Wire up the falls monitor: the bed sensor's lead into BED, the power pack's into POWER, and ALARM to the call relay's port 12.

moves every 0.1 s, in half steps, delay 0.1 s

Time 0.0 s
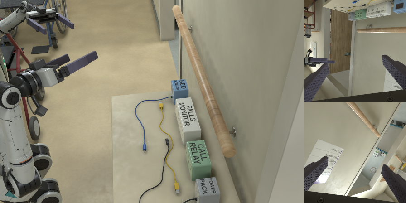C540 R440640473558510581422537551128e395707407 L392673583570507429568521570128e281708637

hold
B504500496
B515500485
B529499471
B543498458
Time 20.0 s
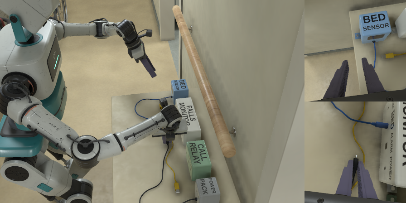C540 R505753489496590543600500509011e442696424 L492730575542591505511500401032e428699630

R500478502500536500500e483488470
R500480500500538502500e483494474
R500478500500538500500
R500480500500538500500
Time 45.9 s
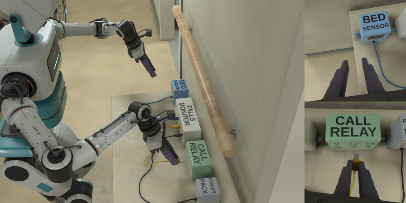C540 R513745453543590499498500400015e427686404 L492730574542591505511500401032e428699630

R509508503500486498500e500500500
R504506501500492500500
R502502502500496500500
hold
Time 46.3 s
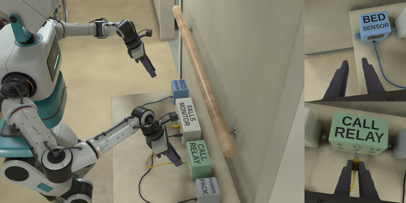C540 R515747454543590505510500401015e427686404 L492730574542591505511500401032e428699630

hold
hold
R504502501
R507502503
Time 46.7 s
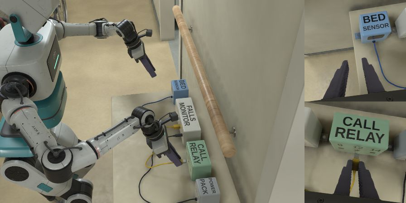C540 R515747454544590505511500401015e427686404 L492730574542591505511500401032e428699630

R509504503
R510504500
R510504500
R508504501
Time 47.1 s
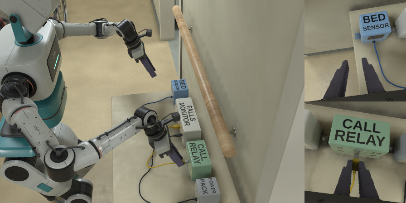C540 R517748454543590505511500401015e429686405 L492730574542591505511500401032e428699630

R508502501
R508500501
R508498501
hold
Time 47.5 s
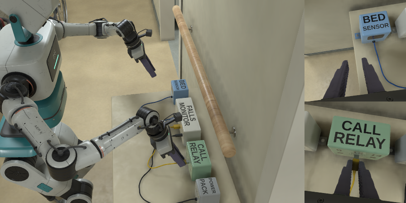C540 R519748455543590505511500401015e430687406 L492730574542591505511500401032e428699630

hold
R508498501
R513498502
R514498502
R514498502
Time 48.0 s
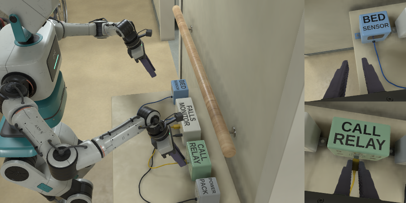C540 R519748455543590504511500401015e430687407 L492730574542591505511500401032e428699630

R519498503
R521498503
R523498502
R525498502
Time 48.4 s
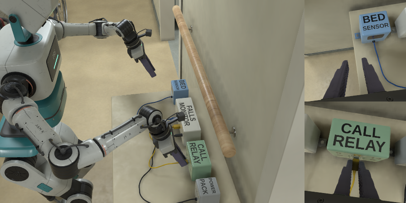C540 R520748455541591504511500401015e432687408 L492730574542591505511500401032e428699630

R519498503
hold
R513498502
R506498501
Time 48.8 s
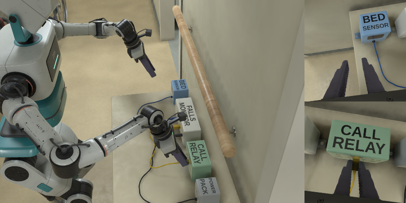C540 R521748455541591504511500401015e432687408 L492730574542591505511500401032e428699630

R502500502
R498500502
hold
R498498502
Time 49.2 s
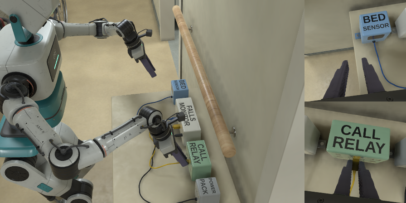C540 R521748455543590504511500401015e431687407 L492730575542591505511500401032e428699630

hold
hold
R498498500500498500517
hold
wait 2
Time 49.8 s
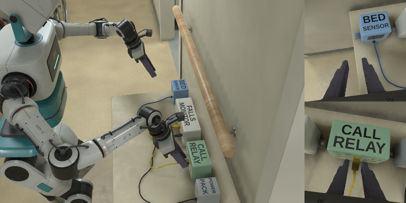C540 R521748455544590505512500401032e431687407 L492730575542591505511500401032e428699630

R492490499
R479470497
R465446496
R452426494e473464472
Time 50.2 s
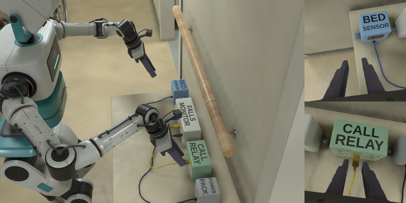C540 R517743454544590505512500401032e430686406 L492730574542591505511500401032e428699630

R444416493
R442414494
R451426496
R463444496
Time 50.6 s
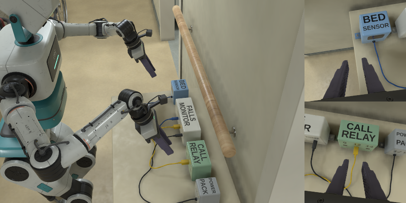C540 R506725453544590505512499401032e423679400 L492730574542591504511500401032e428699630

R473462496
R486478498
R494490499
hold
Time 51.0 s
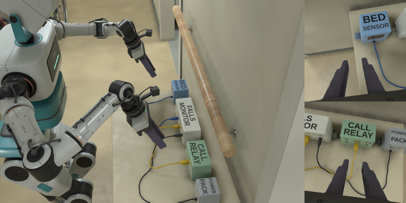C540 R501718453544590505512500401032e420676398 L492730574542591505511500401032e428699630

hold
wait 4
R502500502
hold
hold
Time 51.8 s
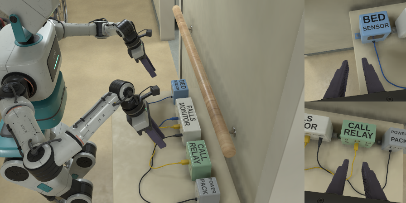C540 R501718453543590505512500401032e420676398 L492730574542591505511500401032e428699630

hold
hold
hold
hold
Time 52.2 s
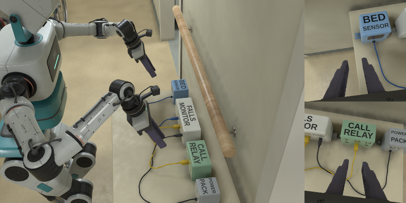C540 R501718453544590505512500401032e421676398 L492730574542591505511500401032e428699630

hold
hold
hold
hold
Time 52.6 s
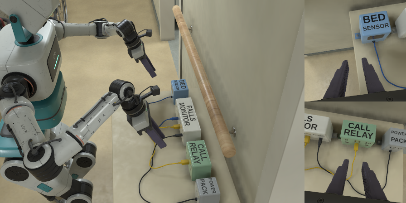C540 R501718453544590505512500401032e421676398 L492730574542591505511500401032e428699630

done
